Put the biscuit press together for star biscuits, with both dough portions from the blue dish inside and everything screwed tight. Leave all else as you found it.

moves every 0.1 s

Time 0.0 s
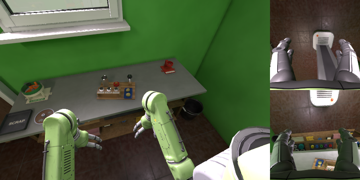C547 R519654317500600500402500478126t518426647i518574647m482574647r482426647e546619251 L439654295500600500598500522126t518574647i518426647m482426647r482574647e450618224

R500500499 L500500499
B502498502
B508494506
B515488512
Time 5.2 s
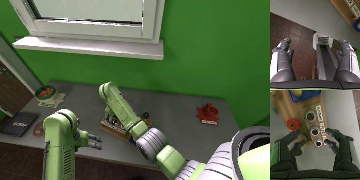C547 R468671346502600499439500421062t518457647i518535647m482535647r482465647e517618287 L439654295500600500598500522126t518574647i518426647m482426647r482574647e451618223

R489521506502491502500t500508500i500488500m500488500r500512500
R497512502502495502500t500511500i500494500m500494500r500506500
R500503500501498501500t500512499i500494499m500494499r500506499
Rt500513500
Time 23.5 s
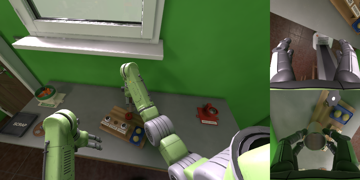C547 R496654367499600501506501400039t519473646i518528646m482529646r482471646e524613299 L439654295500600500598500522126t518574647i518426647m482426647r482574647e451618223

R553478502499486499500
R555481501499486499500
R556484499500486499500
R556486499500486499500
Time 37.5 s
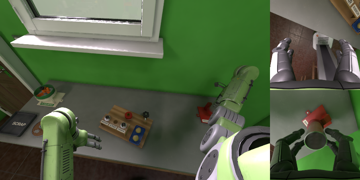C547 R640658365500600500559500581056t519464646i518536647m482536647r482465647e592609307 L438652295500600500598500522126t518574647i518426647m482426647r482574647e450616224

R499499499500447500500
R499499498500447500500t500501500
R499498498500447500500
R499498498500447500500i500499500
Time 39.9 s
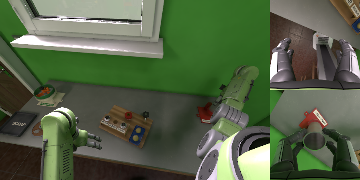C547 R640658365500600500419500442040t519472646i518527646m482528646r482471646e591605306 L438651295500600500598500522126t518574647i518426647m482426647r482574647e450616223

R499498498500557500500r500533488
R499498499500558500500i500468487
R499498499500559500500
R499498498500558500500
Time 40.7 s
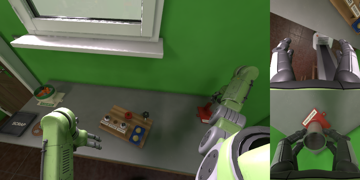C547 R640659365500600500448500585039t519472646i518527646m482528646r482471646e591608306 L438651295500600500598500522126t518574647i518426647m482426647r482574647e450616223

R498498498500558500500
R498498498500558500500
R498498498500555500500
R498498498500541500500
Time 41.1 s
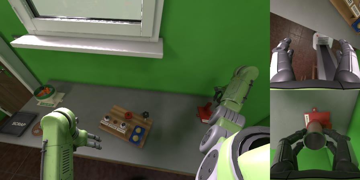C547 R640659365500600500526500597039t519472646i518527646m482528646r482471646e591609307 L438651295500600500598500522126t518574647i518426647m482426647r482574647e450616223

R498498498500525500500
R498498498500517500500
R498498498500515500500
R498498498500514500500
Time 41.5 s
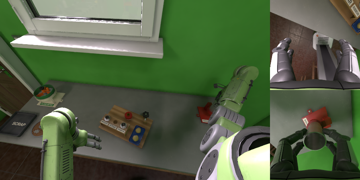C547 R640659366500600500553500585039t519472646i518527646m482528646r482471646e591609307 L438651295500600500598500522126t518574647i518426647m482426647r482574647e450616223

R498498498500514500500
R498498498500511500500
R498498498500508500500
R499498498500500500500i501468487m501467487r501532488
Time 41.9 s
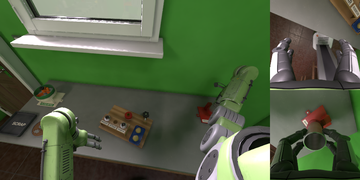C547 R640659366500600500565500576039t519473646i518527646m482529646r482471646e591609307 L438651295500600500598500522126t518574647i518426647m482426647r482574647e450616223

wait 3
R499498498500501500500
Rt499519494i501472490m501472490r501528490
Rt499508498i500488497m500488497r500512497
Rt500499500i500500501m500500501r500500501
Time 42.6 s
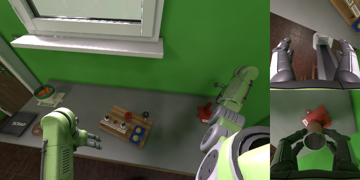C547 R640659366500600500562500578040t519472646i518528646m482529646r482471646e591609307 L438651295500600500598500522126t518574647i518426647m482426647r482574647e450616223

Rt500499500i500501500m500501500r500499500
Rt500499500i500501500m500501500r500499500
R499491498t500498499i500501499m500501499r500498499
R499481498t500496500i500504500m500503500r500496500
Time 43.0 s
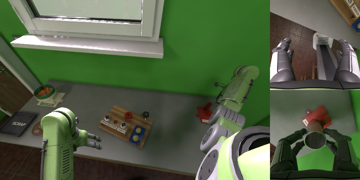C547 R640657366500600500563500578045t520470646i518531647m482532647r482468646e592609307 L438651295500600500598500522126t518574647i518426647m482426647r482574647e450616223

R498474499501500500500t499494500i500506500m500505500r500494500
R495473498501499500500m500504500r500496500
R484477496500494500500i500503500r500498500
R470483494500489500500
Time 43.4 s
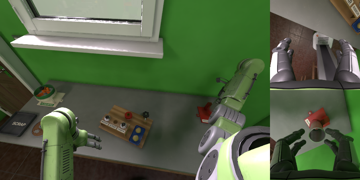C547 R636647365500600501559499581055t519465646i518536647m482536647r482464646e591607307 L438651295500600500598500522126t518574647i518426647m482426647r482574647e450616224

R457488492499485500500
R449489490499483500500t500501500i500499500m500499500r500501500
R444491489499481500500t500506500i500493500m500493500r500507500
R442492488499480500500t500508500i500492500m500492500r500508500
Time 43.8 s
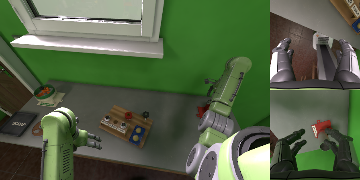C547 R616643362501600501537499593049t519468646i518533647m482533647r482467647e579610301 L438652295500600500598500522126t518574647i518426647m482426647r482574647e450616223

R442494488499480501500t500507499i500489498m500489498r500511498
R442495488499480501500t500501500i500498500m500498500r500502500
R443497489499481501500t500503500i500496500m500497500r500504500
R442498489499481501500t500508499i500489498m500490498r500510498
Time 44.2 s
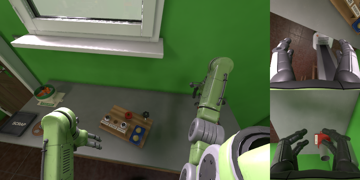C547 R593641358501600501511499599038t519473646i518527646m482527646r482473646e565608293 L439652295500600500598500522126t518574647i518426647m482426647r482574647e450616224

R442501488499480501500t500499500i500500501m500500501r500500501
R442504487499480501500t500501500i500499500m500499500r500501500
R443509487499480501500t500499501i500504501m500503501r500497501e476501478
R444514486499480501500
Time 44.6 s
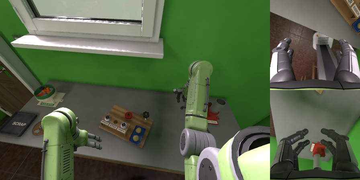C547 R569644353501600501482500598033t519475646i518524646m482524646r482476646e554609283 L439652295500600500598500522126t518574647i518426647m482426647r482574647e450616224

R446518485499480501500
R448521485499480501500
R447518485500480501500
R446515485500481501500
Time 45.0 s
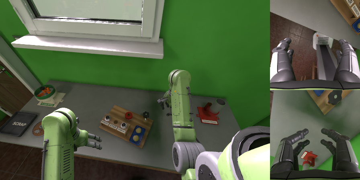C547 R547652347501600501455500589033t519475647i518525646m482525646r482476646e547614275 L439652295500600500598500522126t518574647i518426647m482426647r482574647e450616224

R445513484500481500500
R446513485500481500500
R447515486500480501500
R448518486499480501500
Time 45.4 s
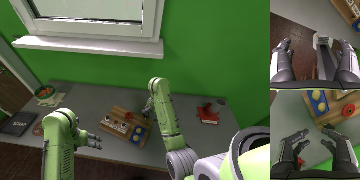C547 R525658341501600501432500574033t519475647i518525646m482525646r482476646e542619270 L439652295500600500598500522126t518574647i518426647m482426647r482574647e450616224

R452525488499481501500
R456532489500481501500
R466539491500482501500e494521496
R476542493500483501500e497518495
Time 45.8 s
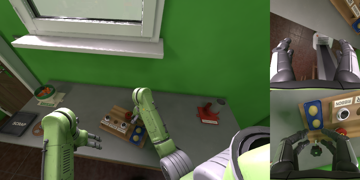C547 R509672337501600500415501553033t519475647i518525646m482525646r482476646e538626269 L439652295500600500598500522126t518574647i518426647m482426647r482574647e451616224

R487538496500486501500
R495529498501490501500
R499517499501494501500
hold
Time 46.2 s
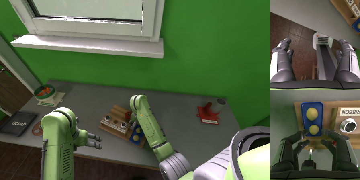C547 R506682337501600500409500541033t519475647i518525646m482525646r482476646e538631268 L439651295500600500598500522126t518574647i518426647m482426647r482574647e450616224

hold
hold
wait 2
R501500500
R503500500
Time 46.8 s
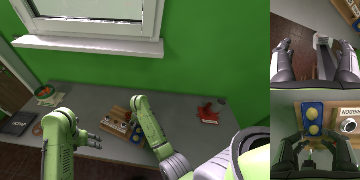C547 R506682337500600500409500542033t519475647i518525646m482525646r482476646e538631268 L439651295500600500598500522126t518574647i518426647m482426647r482574647e450616224

hold
hold
hold
R500499497500499500500
R501499495
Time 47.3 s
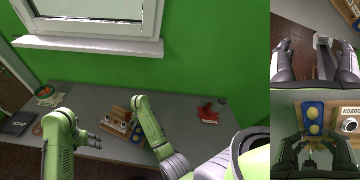C547 R506682337500600500409500541033t519475647i518525646m482525646r482476646e539631267 L439651295500600500598500522126t518574647i518426647m482426647r482574647e450616224

hold
hold
R500499499
hold
R500501499
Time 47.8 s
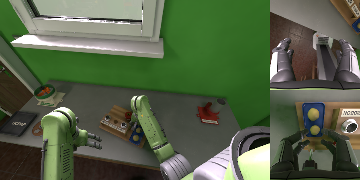C547 R507682336500600500409500541033t519475647i518525646m482525646r482476646e539631267 L439651295500600500598500522126t518574647i518426647m482426647r482574647e450616224

R500508498
R500516498
R500520499
R500520499t500503500i500498500m500498500r500502500
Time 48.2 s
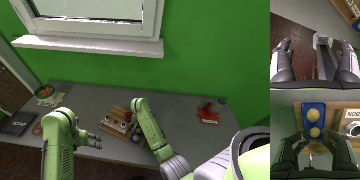C547 R506687336500600500409500541033t519475647i518525646m482525646r482476646e539633266 L439651295500600500598500522126t518574647i518426647m482426647r482574647e450616224

R501517499t500505500i500495500m500496500r500504500
R501515499
R501510499t500505500i500495500m500496500r500504500
R500504499i500496500m500496500r500504500
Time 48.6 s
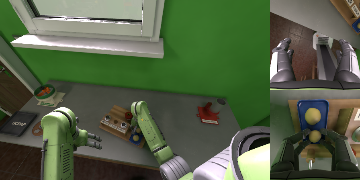C547 R507694336500600500409500541024t519481646i518520646m482521646r482479646e539635266 L439651295500600500598500522126t518574647i518426647m482426647r482574647e450616224

R500501499t500501500i500499500m500499500r500501500
Rt500504498i500493498m500494498r500506498
Rt500508497i500488496m500489496r500511496
Rt500509497i500486495m500487496r500512496
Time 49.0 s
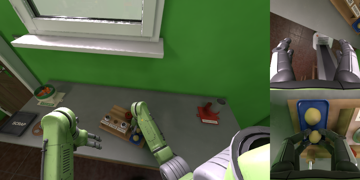C547 R507694336500600500409500541014t519485645i518515645m482515645r482485645e539636266 L439651295500600500598500522126t518574647i518426647m482426647r482574647e450616224

hold
Rt500505498
Rt500503500i500497500m500497500r500503500
R501497499t500500501i500500501m500501501r500500501
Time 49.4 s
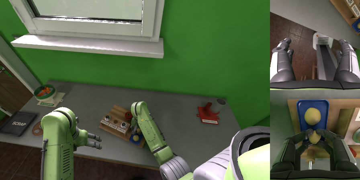C547 R507694336500600500409500541006t519488645i518511644m482511644r482489644e539636266 L439651295500600500598500522126t518574647i518426647m482426647r482574647e450616224

R501489499i500502501m500502501r500498501
R501479499r500499501
R505469497499500500500i500500501m500501501r500499501
R512461495t500500501i500500501m500501501r500499501
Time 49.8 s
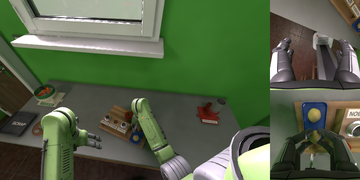C547 R508685335500600500409500541010t519487646i518513646m482514646r482486646e539633266 L439651295500600500598500522126t518574647i518426647m482426647r482574647e451616224

R525459493
R536461492
R544465495
R547468499
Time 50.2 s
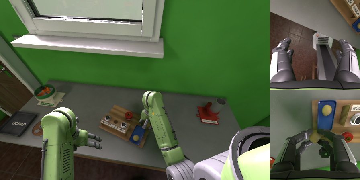C547 R523669333499600500409499541011t519487647i518514647m482514646r482486646e543627262 L439651295500600500598500522126t518574647i518426647m482426647r482574647e450616224

R549471505
R549472509
R549473513
R549474516e506485518
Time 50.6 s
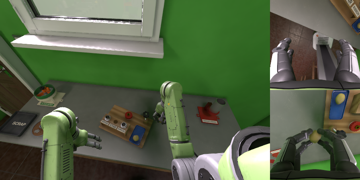C547 R542658338499600500409500541011t519487647i518514647m482514646r482486646e545619263 L439651295500600500598500522126t518574647i518426647m482426647r482574647e450616224

R549476517e508489523
R548477519
R549478519
R549479519
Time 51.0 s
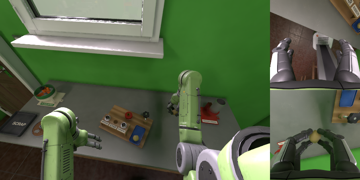C547 R562649346499600499409500541011t519487647i518514647m482514646r482486646e549613273 L439652295500600500598500522126t518574647i518426647m482426647r482574647e450616224

R549481519
R550482519
R551485518
R552487517
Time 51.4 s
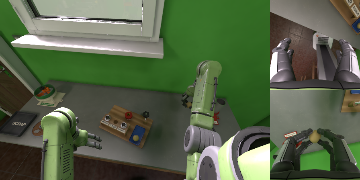C547 R583642354499600499409500541011t519487647i518514647m482514646r482486646e557606285 L439652295500600500598500522126t518574647i518426647m482426647r482574647e450616224

R552490516
R553493515e527487523
R554496514e528483521 Le500501500
R554498512e529485520
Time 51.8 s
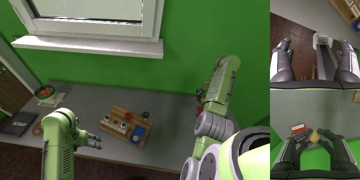C547 R605641360499600499409500541011t519487647i518514647m482514646r482486646e568600294 L439652295500600500598500522126t518574647i518426647m482426647r482574647e450617224

R554500511e530490519
R554502510e532491519
R554505509e533491517
R553508507e533494516
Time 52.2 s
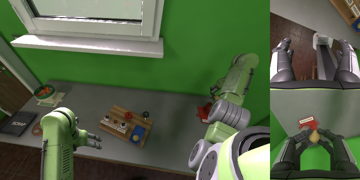C547 R628641364499600499409500541011t519487647i518514647m482514646r482486646e582593303 L439651295500600500598500522126t518574647i518426647m482426647r482574647e450616224

R545511505
R534513504
R519516502
R506516501
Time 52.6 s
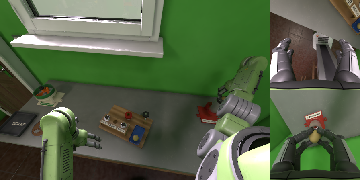C547 R640647365499600499409500541011t519487647i518514647m482514646r482486646e591591307 L438651295500600500598500522126t518574647i518426647m482426647r482574647e450616224

R499510500
hold
hold
hold
hold
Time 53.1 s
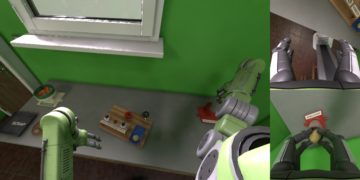C547 R640649366500600499409500541011t519487647i518514647m482514646r482486646e591593307 L438651295500600500598500522126t518574647i518426647m482426647r482574647e450616224

hold
R498499499
hold
hold
R498499498
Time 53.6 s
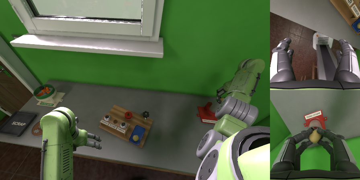C547 R640649366500600499409500541011t519487647i518514647m482514646r482486646e591593307 L438651295500600500598500522126t518574647i518426647m482426647r482574647e450616224

hold
hold
Rt500499500i500501500m500501500r500499500
R498498498t500495500i500505500m500505500r500495500
R495493498t500489500i500510500m500510500r500490500
